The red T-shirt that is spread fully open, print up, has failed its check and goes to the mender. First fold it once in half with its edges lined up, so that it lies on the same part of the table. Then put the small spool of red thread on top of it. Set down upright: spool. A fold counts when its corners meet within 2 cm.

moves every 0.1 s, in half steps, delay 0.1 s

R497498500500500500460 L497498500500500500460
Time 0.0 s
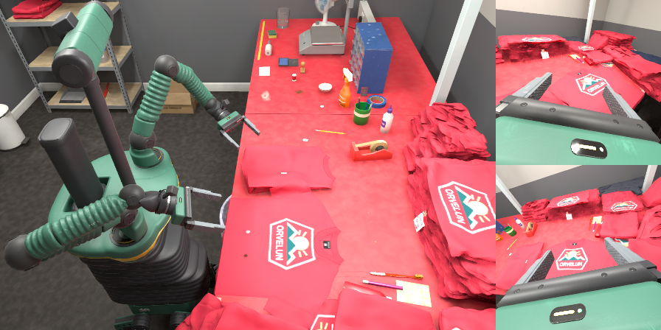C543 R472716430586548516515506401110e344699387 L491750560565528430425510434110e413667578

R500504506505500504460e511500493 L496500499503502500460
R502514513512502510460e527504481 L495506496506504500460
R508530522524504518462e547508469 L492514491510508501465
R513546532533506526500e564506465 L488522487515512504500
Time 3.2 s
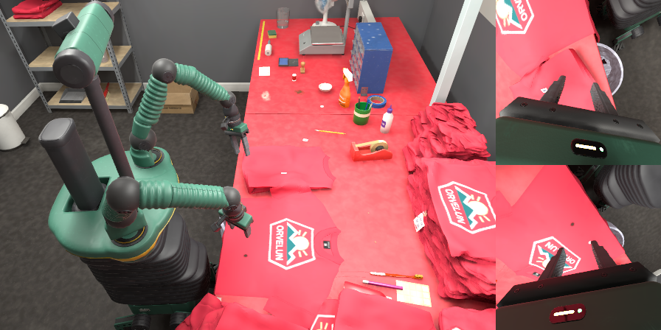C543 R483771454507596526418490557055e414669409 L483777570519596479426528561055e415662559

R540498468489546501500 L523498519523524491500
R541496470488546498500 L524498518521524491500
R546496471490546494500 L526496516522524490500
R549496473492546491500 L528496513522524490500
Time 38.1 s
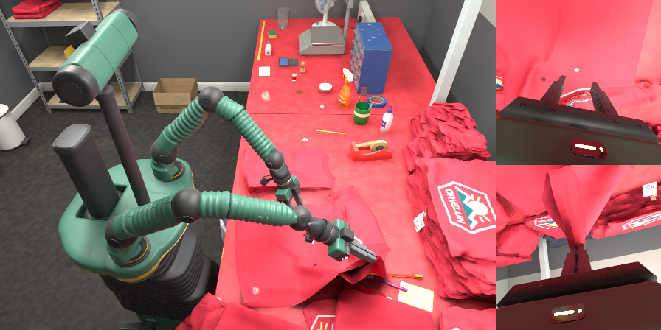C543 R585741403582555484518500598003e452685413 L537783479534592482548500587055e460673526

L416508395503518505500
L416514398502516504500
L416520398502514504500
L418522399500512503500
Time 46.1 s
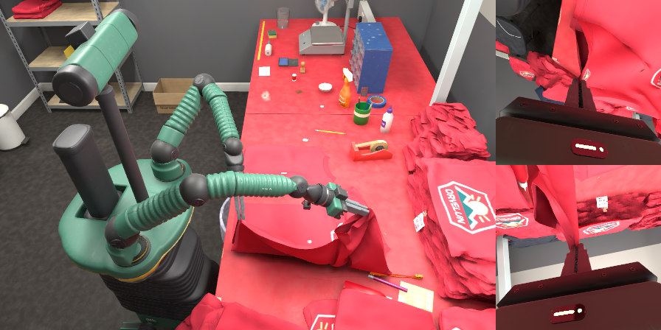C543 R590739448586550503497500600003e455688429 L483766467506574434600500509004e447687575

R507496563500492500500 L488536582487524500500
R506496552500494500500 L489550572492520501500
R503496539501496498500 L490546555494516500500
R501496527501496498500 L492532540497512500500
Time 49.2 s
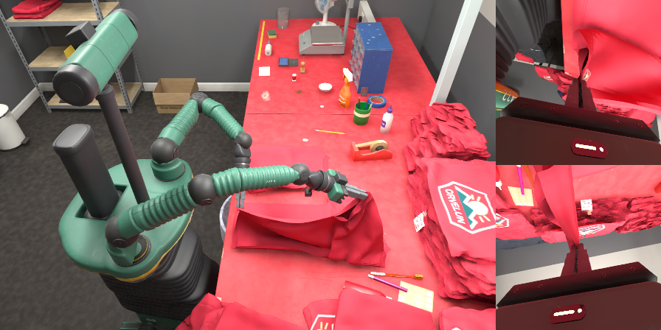C543 R592738464586550508490500600003e459694435 L480778487491567426599500488004e435721596

R492496478500502500500e500496487 L496496486500502500500 B500503506
R493496471500504500500e498494487 L496496483500504500500 B500503507
R493496468e498492487 L497498482 B501503508
R493496462500504500500e496490486 L498498477500504500500 B501504509
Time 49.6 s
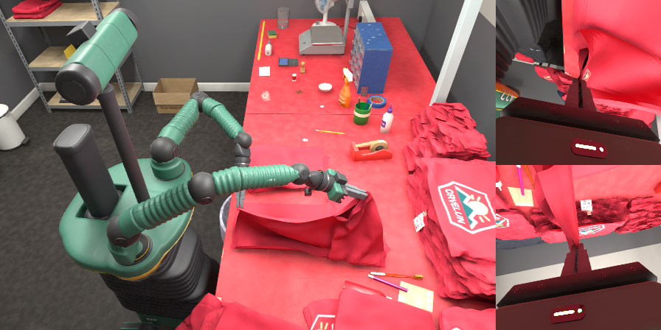C543 R592738464586550508491500600003e459692435 L480778488491567426599500488004e436721597

R494498458500504500500e494490485 L498496475500504500500 B500504510
R492496457500506500500e494490485 L498496475500506500500 B500504511
R489496454500506500500 L495496472498506499500 B500505512
R490496447500506500500 L495496469498506499500 B500506513
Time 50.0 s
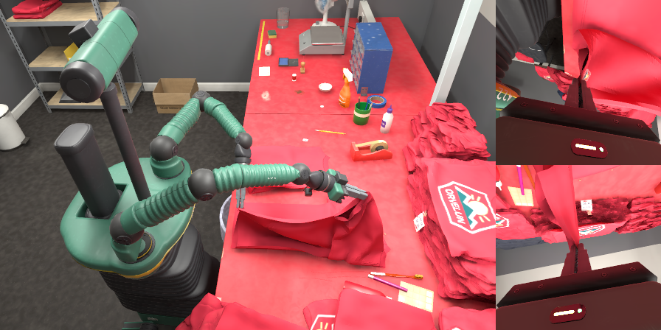C543 R592738464586550508491500600003e459689436 L480778487491567426599501488004e438721598

R491496443500506500500 L496496468500506500500 B501506514
R489496441500506500500 L496498468500506500500 B501506516
R490498437500506500500 L497498463500506500500e534502482 B500506516
R489498436500506500500 L497496461501506498500e538508480 B500507517
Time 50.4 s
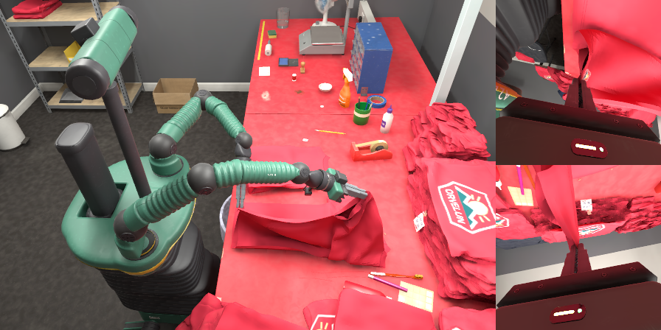C543 R592738465586550508491500600003e460686439 L480778488491567426599501488004e440720600

R487496432500508500500 L495496459501508498500e538504480 B501507518
R488496427500508500500 L495496459498508499500 B501507518
R489498426500508500500 L496498458500508500500 B500508519
R488496422500508500500 L496496455500508500500 B500508520
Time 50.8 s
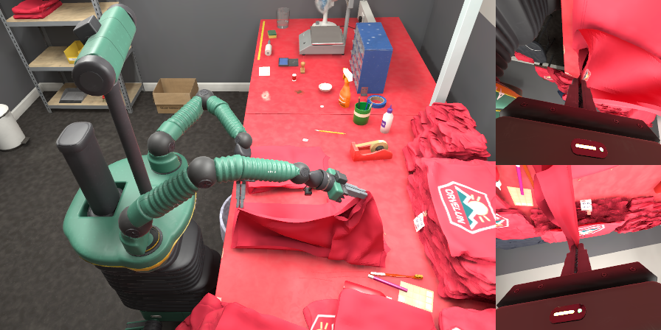C543 R592738465586550508491500600003e460682441 L480778488491567426599500488004e442721602

R485496422500508500500 L495496454500508500500 B501508521
R486498417500510500500 L493498452500508500500 B501509521
R487498416500510500500 L496498452500508500500 B500509522
R486498415500510500500 L496498452498510499500 B500509522
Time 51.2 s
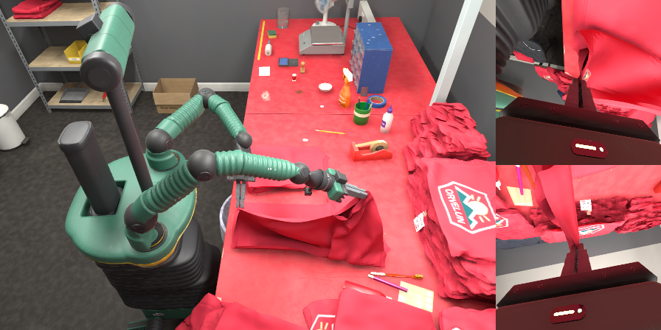C543 R592738465586550508491500600003e460678446 L480778488491567426599501489004e444720603

R486494415500510500500 L494496451498510499500 B501509523
R487496410500510500500 L494496448500510500500 B501510523
R487498410500510500500 L497496448500510500500 B500510523
R485498409500510500500 L495496446500510500500e542506462 B500510524
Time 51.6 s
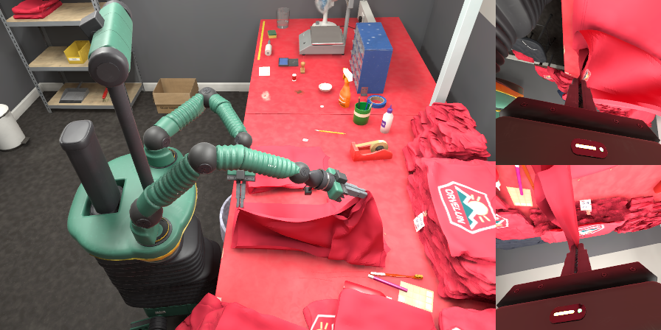C543 R592738465586550508491500600003e461675450 L480778488491567426599501488004e445720604

R485494409498510499500 L493496447500510497500e541508461 B501509525
R484496408500510500500 L494498448500510497500 B501510525
R487500407500510500500 L495498446500510500500 B500510524
R487498407500510500500 L495496446500510500500 B500510524
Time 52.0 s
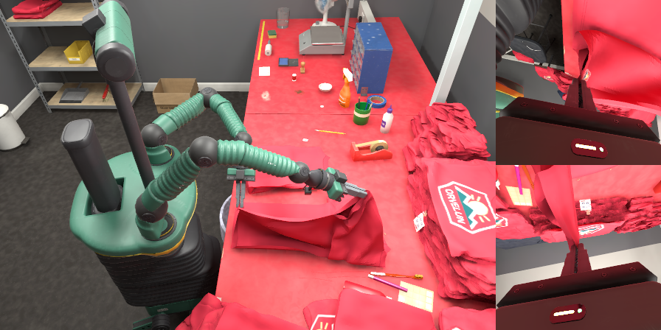C543 R592738466586550508491500600003e461673454 L480778488491567426599500488004e445720605

R485496406500510500500 L494496445500510500500 B501510525
R486496405500510500500 L495498446500510500500 B501510525
R487498407500510500500 L495498446498510499500 B500510525
R485496406500510500500 L494496448498510499500 B500510525
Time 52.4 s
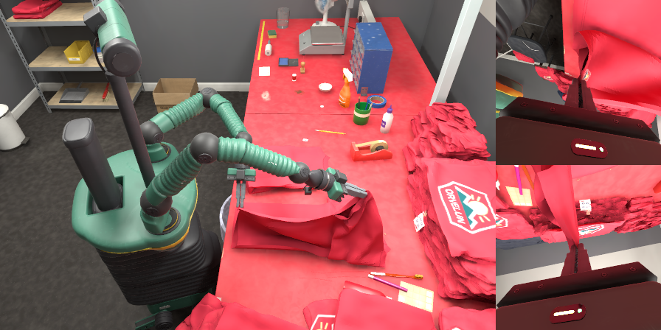C543 R592738466586550508490500600003e462671456 L480778488491567426599501488004e445721604

R484494408500510500500 L493496447500510500500 B501510525
R485496409500510500500e493498471 L494496448500508500500e533512457 B501510524
R487498410500510500500e494498474 L496496449498508499500 B501510524
R485498412500510500500e492498467 L497496451498510499500 B500510524
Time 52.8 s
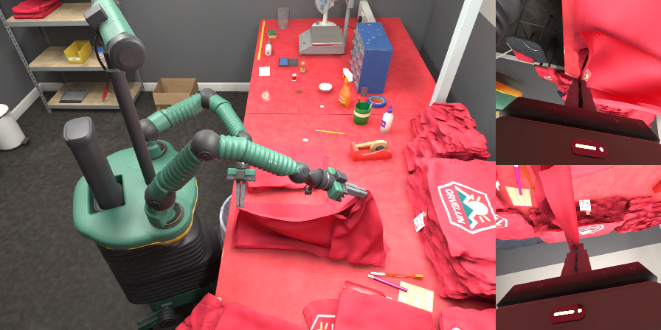C543 R592738466586550509490500600003e463670458 L480778488491567426599501489004e444722604

R484494413498510499500e492500459 L494496451500510500500 B500509524
R484494413498510499500e492502459 L493496450500510500500 B501509523
R486496415500510500500e494502461 L494496451500508497500 B501509522
R489498417500508500500e494504461 L497498453498508499500 B500509522
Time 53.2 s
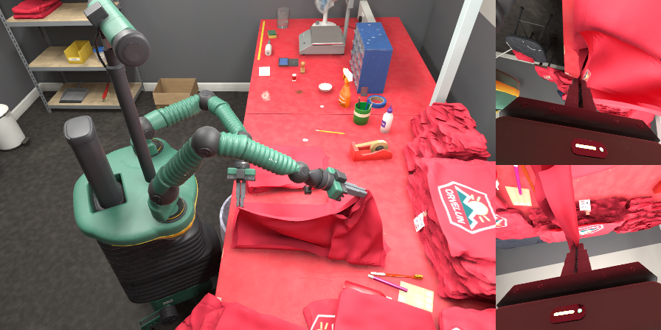C543 R592738466586550508490500600003e463669461 L480778489491567426599501489004e442724604

R488496422500508500500 L495498456500508500500 B500509522
R486494423500508500500 L493496455500510500500 B501509521
R487496426500508500500 L494496458500508500500 B501508520
R488496427500508500500 L495496459498508499500 B500508520
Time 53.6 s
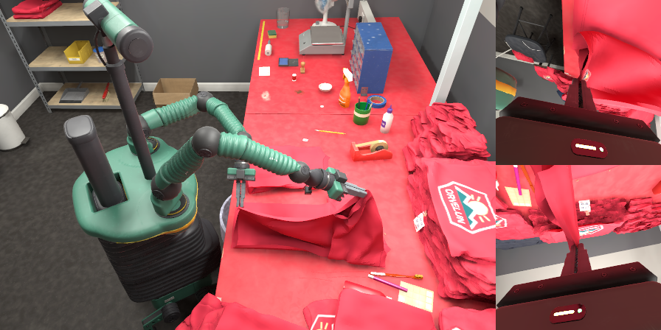C543 R592738467586550509490500600003e463669461 L480778489491567426599501489004e440725603

R488498427500508500500 L497498461498508499500 B500508519
R487496432500508500500 L494496461500508500500 B501507518
R489496436500508500500 L495496462501506498500 B501507518
R492496438500506500500 L498496465501506498500 B500507517
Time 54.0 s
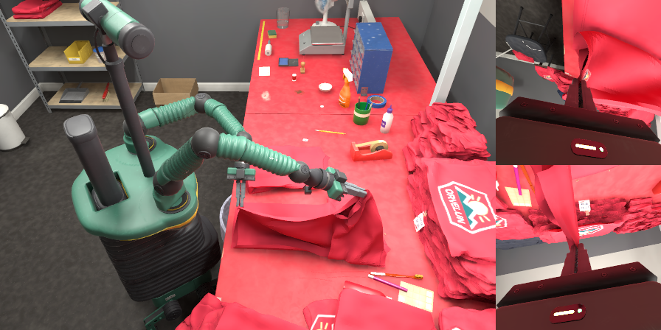C543 R592738467586550509490500600003e462670461 L480778489491567426599501489004e438726601

R489496441500506500500 L496498468498506499500 B500507516
R488494446500506500500 L493496468498506499500 B500506515
R490494447500506500500 L496496471500506500500 B500505514
R490496453500504500500e501504490 L496496473500506500500 B501505513
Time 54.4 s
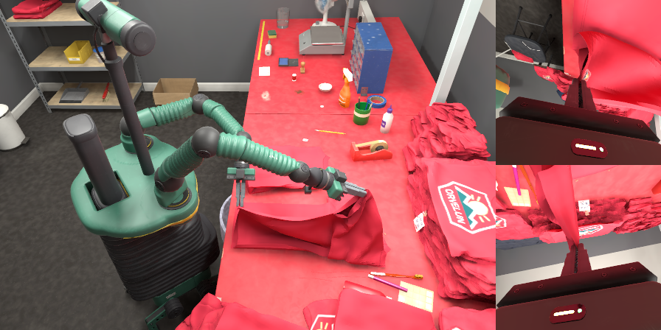C543 R592738467586550509490500600003e462671464 L480778489492567426599500489004e435726600

R492496454500504500500 L496496473500504500500 B501505512
R492496459500504500500 L497496476500504500500 B500505511
R491494464500504500500 L496496481500504500500 B500504510
R492496467498504499500 L494496482498504499500 B500504509
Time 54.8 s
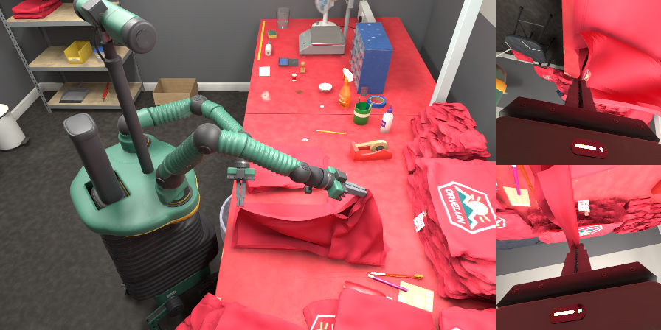C543 R593738467586550509489500599003e462671468 L480778490492567426599501490004e433726599

R494496474498504499500 L497496485498504499500 B500503508
R494498474500504500500 L497498485 B500503507
R494496479 L498498487501502498500 B501502505
R494496485 L496498492501502498500 B501502504
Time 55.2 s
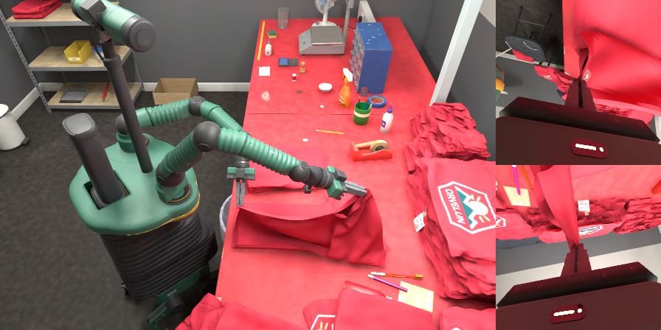C543 R592738468586550509490500599003e462671470 L480778490492566426599500490004e432727598

R496496489500502500500 L497496495500502500500 B500501504
R495496493 L497496495
R494494495
R495496496
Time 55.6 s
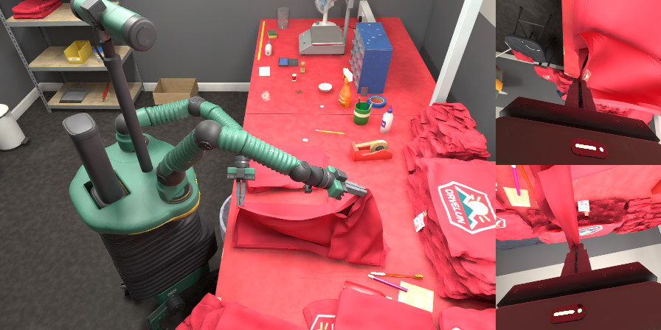C543 R592738468586550509490500599003e463671471 L480778490492567426599500490004e432727597

hold
hold
hold
hold
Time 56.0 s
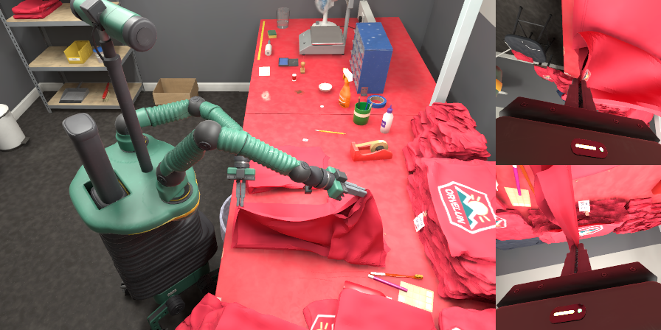C543 R592738467586550509490500599003e463671471 L480778489492567426599500490004e432727597

hold
hold
hold
hold
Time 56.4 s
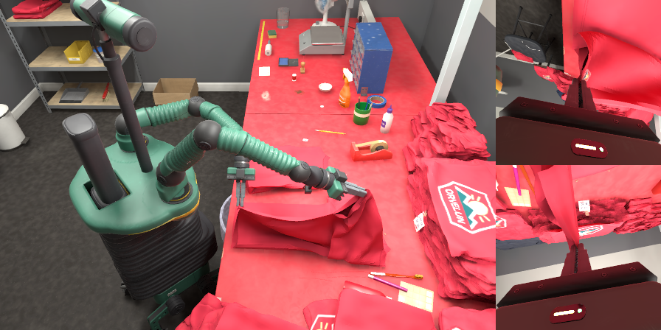C543 R592738467586550509490500599003e463671471 L480778489492567426599500490004e432727597

hold
hold
hold
hold
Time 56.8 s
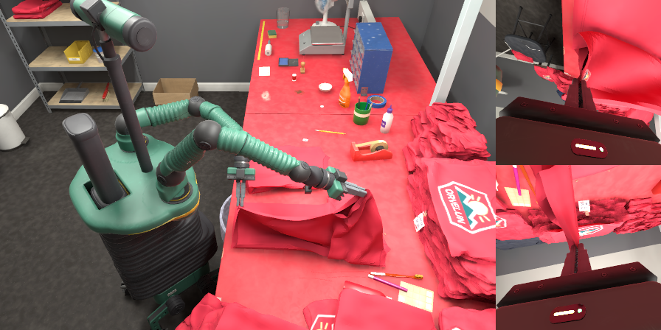C543 R592738467586550509490500599003e463671471 L480778489492567426599500490004e432727597

hold
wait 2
Le503512497
Le501520496
Le500528497
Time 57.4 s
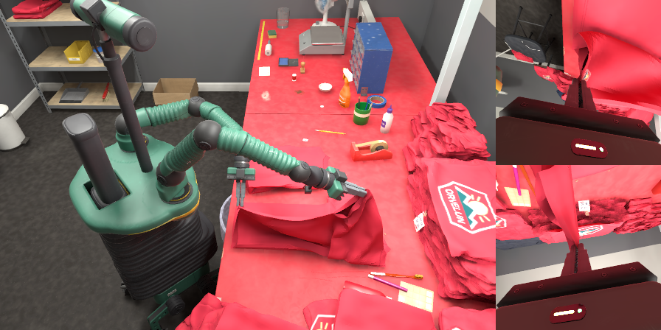C543 R592738467586550509490500599003e463670471 L480778489492567426599500489004e432728597

R498504509 L496500505502496501500
R503514518500498500500 L495506509504490501500
R508528531500496500500 L494512513508484499500
R513538540499496502500 L495516519510478501500
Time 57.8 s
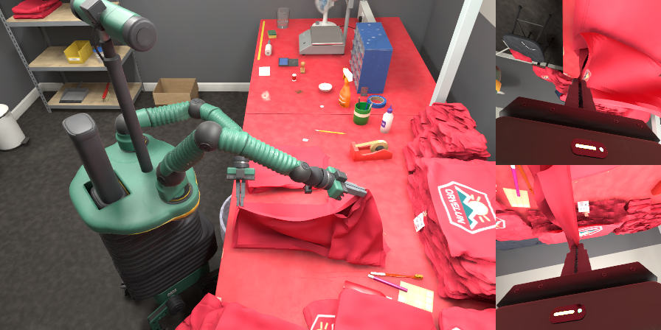C543 R593740469586551509489500599003e463672471 L480779490494568427600501493004e431730599

R515546547499496502500 L493520523514472502500
R517550554500494503500e541530516 L492524525514470502500
R516552555500494500500e546526542 L491524526514470502500
R518550557500494500500e545528549 L492522528514470502500
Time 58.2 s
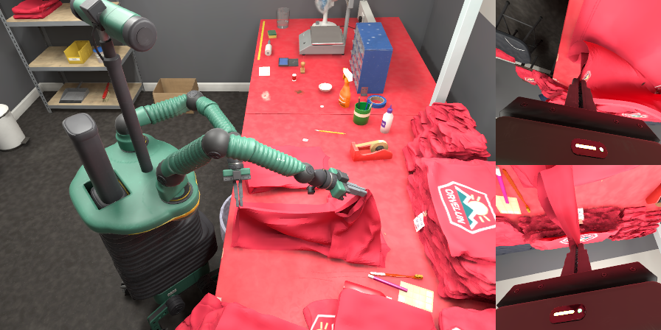C543 R597750478584553512486500599003e470677470 L479784494507574433599501512004e429721603

R517550554499494502500 L492522528514468502500
R516552555 L492524525515468504500
R515554554499496502500 L491524523515468504500
R515554557499496502500 L491524526515468504500
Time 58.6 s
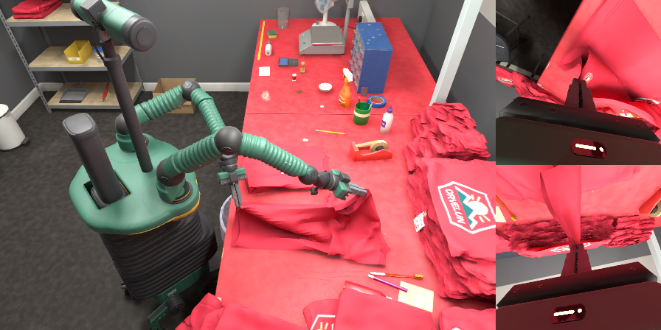C543 R601762490583553516482500598003e478683480 L478789500520580444594501534004e426707601

R512554557500496503500 L492522528513468506500
R508554559500496503500 L492522525512468508500
R505554559499496502500 L492524525512468508500
R505554559499496502500 L492524525511468509500
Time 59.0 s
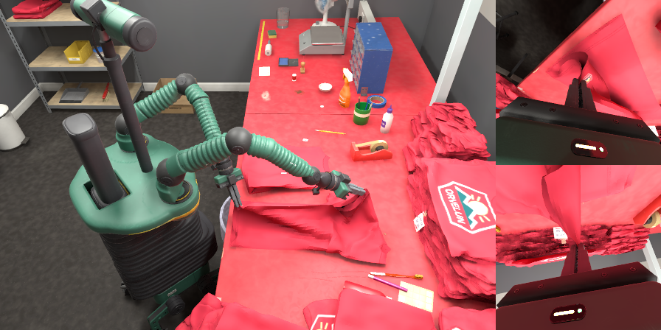C543 R605775502581555518478499598003e485691488 L477795505528586457584500555004e424695592

R505554559499496502500 L494522526511468509500
R503556558499498504500 L493522523509468511500
R502556559499498504500 L493522523509468511500
R502554559499496502500 L491522523509468511500
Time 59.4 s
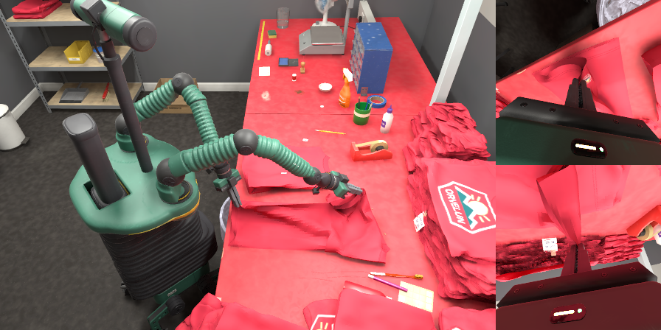C543 R606787514579557520476500597003e490700497 L477800511530591470569501573004e424690584

R502552557499496502500 L491522523508470509500e508510481
R500546552499498502500 L492520522508472509500e512520492
R499536541499498502500 L494516516506478508500e514522499
R498524530 L494510510503484505500e511520499
